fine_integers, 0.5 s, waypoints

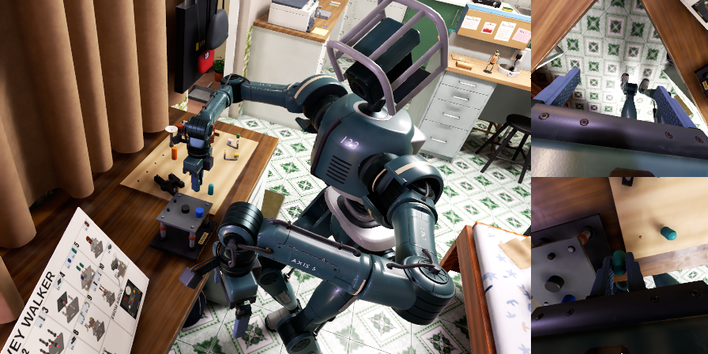R 420 -225 128, 0 0 -100, -63 -77 0, 19. L 496 310 292, 0 0 -100, 0 -100 0, 110. Base. Camera 672 685 930, -37 -69 -62, -92 37 15
41973,-22544,12801,-29553,10583,36,1864,49564,30960,29156,31415,19,-4,11000,0,0,0

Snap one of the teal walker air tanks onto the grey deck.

50082,-16080,17059,-29555,10584,12,34,49564,30960,29158,31410,18,-5,11000,-14,-29,0
